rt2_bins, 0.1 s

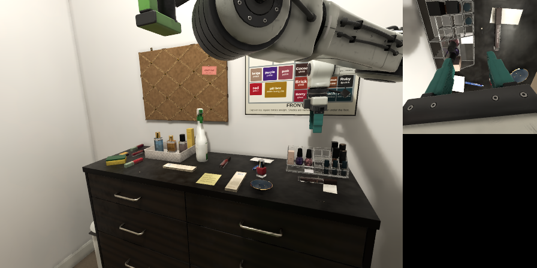R 914 -148 191, 1 -1 -100, -99 -15 -1, 58. Base. Camera 16 -87 361, 88 43 -22, 43 -90 -5

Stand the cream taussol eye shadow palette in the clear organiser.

0 116 144 127 128 128 146 83 128 128 128
